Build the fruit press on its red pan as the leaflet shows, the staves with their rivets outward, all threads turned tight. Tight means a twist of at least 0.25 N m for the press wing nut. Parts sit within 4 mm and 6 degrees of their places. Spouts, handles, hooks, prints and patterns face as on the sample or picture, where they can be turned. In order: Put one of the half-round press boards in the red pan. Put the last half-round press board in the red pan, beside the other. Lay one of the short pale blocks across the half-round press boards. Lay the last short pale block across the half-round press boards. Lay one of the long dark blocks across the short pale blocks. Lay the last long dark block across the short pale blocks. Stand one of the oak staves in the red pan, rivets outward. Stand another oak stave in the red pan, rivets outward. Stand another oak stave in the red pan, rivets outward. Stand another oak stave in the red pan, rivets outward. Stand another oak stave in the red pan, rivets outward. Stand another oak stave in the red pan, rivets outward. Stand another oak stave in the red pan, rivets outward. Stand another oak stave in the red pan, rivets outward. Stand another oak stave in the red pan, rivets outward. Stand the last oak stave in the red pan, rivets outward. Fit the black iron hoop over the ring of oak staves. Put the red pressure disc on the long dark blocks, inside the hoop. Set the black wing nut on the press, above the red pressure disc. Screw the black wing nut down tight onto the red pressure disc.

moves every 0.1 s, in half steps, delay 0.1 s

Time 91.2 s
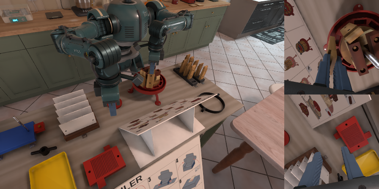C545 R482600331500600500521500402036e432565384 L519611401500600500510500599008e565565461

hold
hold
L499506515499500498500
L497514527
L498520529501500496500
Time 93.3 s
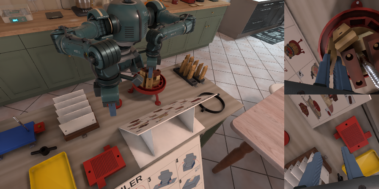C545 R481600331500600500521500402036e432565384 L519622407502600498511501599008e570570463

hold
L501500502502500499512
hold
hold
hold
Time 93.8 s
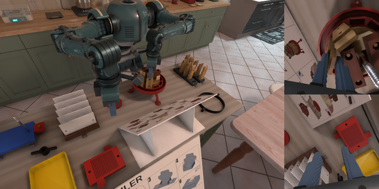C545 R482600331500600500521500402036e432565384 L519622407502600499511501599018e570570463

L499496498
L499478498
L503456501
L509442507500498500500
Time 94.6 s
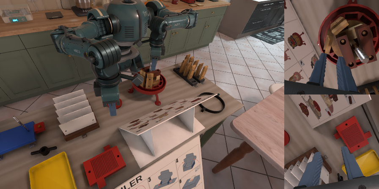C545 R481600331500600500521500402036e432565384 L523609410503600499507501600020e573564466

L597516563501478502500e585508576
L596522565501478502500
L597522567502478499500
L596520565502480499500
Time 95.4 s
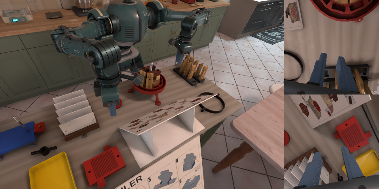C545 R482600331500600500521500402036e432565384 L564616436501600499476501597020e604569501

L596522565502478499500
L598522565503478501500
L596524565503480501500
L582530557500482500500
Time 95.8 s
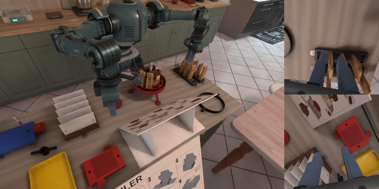C545 R482600331500600500521500402036e432565384 L585620450500600500460500592020e609573521

L565538545500486500500e500512559
L542544527502490499500
L519542512
L503528503
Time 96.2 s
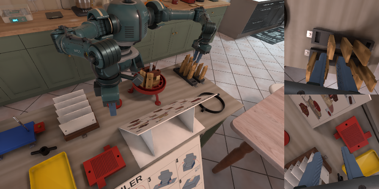C545 R482600331500600500521500402036e432565384 L600628459499600500451500587020e610576534

L500510500
hold
hold
L496518499499500498500
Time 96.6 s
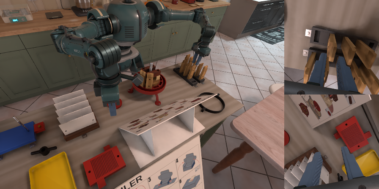C545 R482600331500600500521500402036e432565384 L600631460500600500451500587020e610578534

L494536500497498497500
L496546499
L500540500499500498500
L500526500
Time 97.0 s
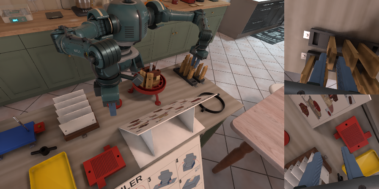C545 R482600331500600500521500402036e432565384 L599638460501600499450501587020e610580535

hold
hold
L500498500500500500480
hold
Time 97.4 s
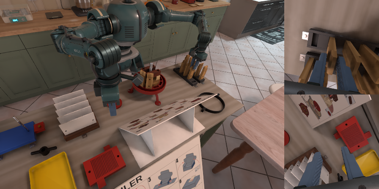C545 R482600331500600500521500402036e432565384 L599641460502600499450501587020e610581535

hold
L500500500
L500496500
L500478500
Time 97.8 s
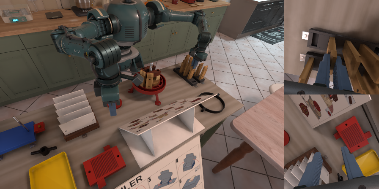C545 R482600331500600500521500402036e432565384 L599640460502600499450501587008e610581535

L497456497
L484434485
L466424470e500466466
Re500496500 L444434450
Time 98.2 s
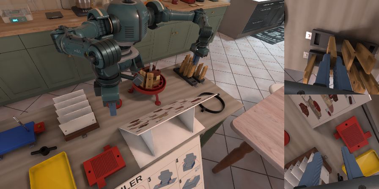C545 R482600331500600500521500402036e432565384 L597630458502600499450502587008e610579534

L426452435501500502500
L416464426
L413470425
L416470426
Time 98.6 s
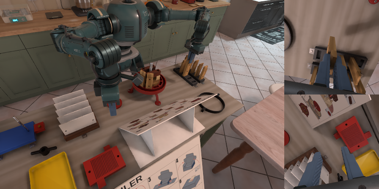C545 R482600331500600500521500402036e432564384 L581620445501600500450501587008e609572517

L413468425
L413468425501500502500
L413468425
L413470425e445478412
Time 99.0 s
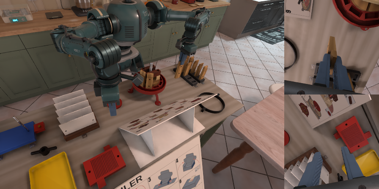C545 R482600331500600500521500402036e432564384 L563613429501600500450500587008e602568497

L413474425e435474413
L413476425e428478418
L414478427e423484423
L426486437e431492438
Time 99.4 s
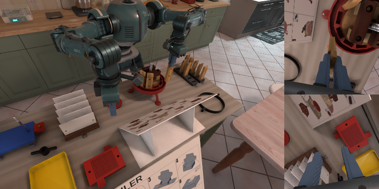C545 R482600331500600500521500402036e432565384 L544608414501600500450500587008e588564478

L441496449499500503500e439496450
L464514466
L484526485
L496522495
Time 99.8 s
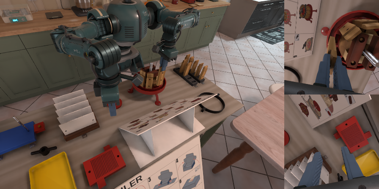C545 R481600331500600500521500402036e432565384 L533609405500600500450500587008e575563467

hold
hold
hold
L491508512499500498500
L485514523499500496500
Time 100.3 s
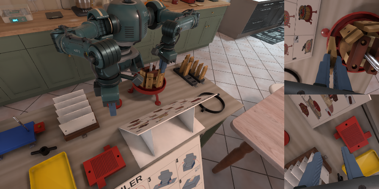C545 R482600331500600500521500402036e432565384 L533611404500600500450500587008e575565467

L484520525499500496500
L488520519
L493522511501500497500
L497524503
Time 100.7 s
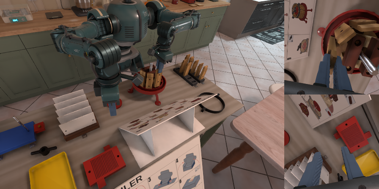C545 R482600331500600500521500402036e432565384 L530614409502600499450502587008e576566468

L498528501
L500532500
L501536502
L501536502
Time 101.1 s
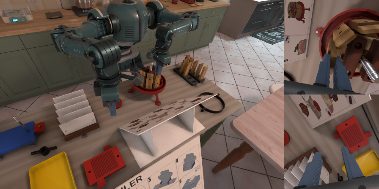C545 R482600331500600500521500402036e432564384 L529619409503600499450502587008e577568467

L500532500
L502532499
hold
L502530499
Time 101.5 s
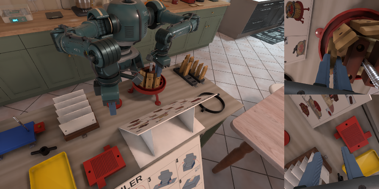C545 R481600331500600499521499402036e432564384 L529621409503600498450503587008e577570467

L500518500
L500506500e497494499
L500504500
hold
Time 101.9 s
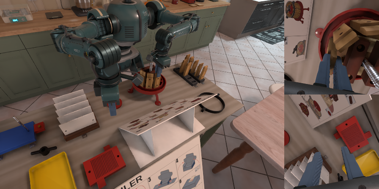C545 R482600331500600500521500402036e432565384 L529622409502600499450502587008e577569467

hold
hold
L500500500
L500498500500500500512
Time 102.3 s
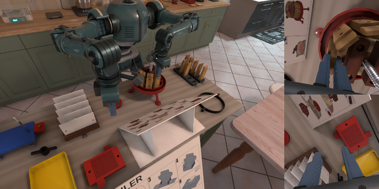C545 R482600331500600500521500402036e432564384 L529622409502600499450502587008e577569467

hold
hold
hold
L500496500
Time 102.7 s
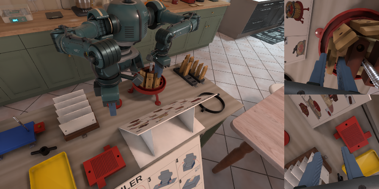C545 R482600331500600500521500402036e432564384 L529621409502600499450502587020e577569468

L500478500
L501458502
L506444504
L516442509
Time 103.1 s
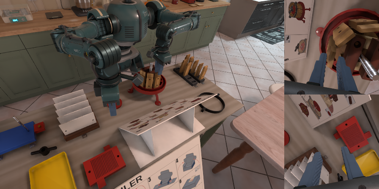C545 R482600331500600500521500402036e432564384 L529615410503600499450502587020e577567468

L542460521
L567486538e554492549
L588506549e567504563
L596514554501500502500e571512572
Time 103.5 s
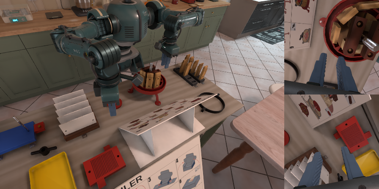C545 R482600331500600500521500402036e432564384 L540609415503600499450502587020e583563473

L601518557e566514576
L600520558
L600520558
L601518557
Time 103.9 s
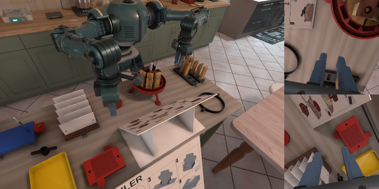C545 R482600331500600500521500402036e432564384 L561613427502600499450502587020e597566490

L601518557
L599518556
L601518557e524512578
L599518556501500502500e518510574
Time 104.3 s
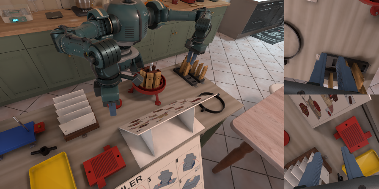C545 R482600331500600500521500402036e432564384 L583616438501600499450502587020e606571507

L601518557e514512574
L602520559e509514567
L600520558e505512562
L597520556e503510554
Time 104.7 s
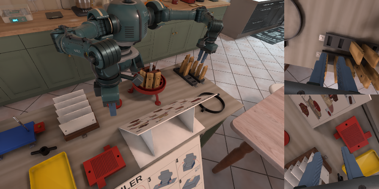C545 R482600331500600500521500402036e432565384 L604620450500600500450501587020e610573523

L586528550e501514544
L567536538e500516530
L540542522e500514517
L519542510502500499500e500514506
